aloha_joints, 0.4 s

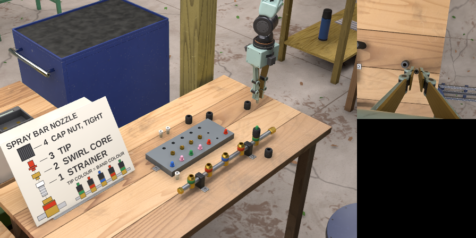R joints 24 48 123 0 9 22, 607 -257 65, 0 0 -100, -73 -69 0, 16. Torso joints 249. Base. Camera 890 1667 1248, 3 -82 -57, -100 -4 0
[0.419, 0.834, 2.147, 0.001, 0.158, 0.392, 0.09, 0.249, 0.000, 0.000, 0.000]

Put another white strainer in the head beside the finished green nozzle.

[0.313, 0.759, 2.163, -0.010, 0.224, 0.501, 0.07, 0.249, 0.000, 0.000, 0.000]
